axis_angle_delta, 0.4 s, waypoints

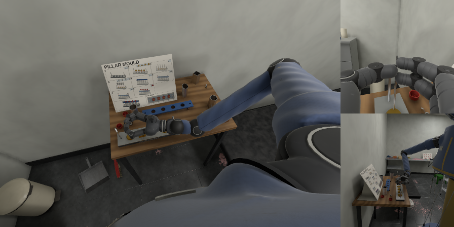R 580 25 154, 43 90 1, 90 -43 0, 0, tips 0 -11 158, 15 7 160, -15 7 160. Head -22 53. Camera 124 -35 783, 55 -22 -81, -38 -92 0

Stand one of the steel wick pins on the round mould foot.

position: 0.0 0.0 -0.4; rotation: -0.63 0.62 -0.47 0.2; gripper: 0.0; thumb: 0.0 0.5 -0.3; index: 0.0 -0.4 -0.2; middle: 0.0 -0.3 -0.1
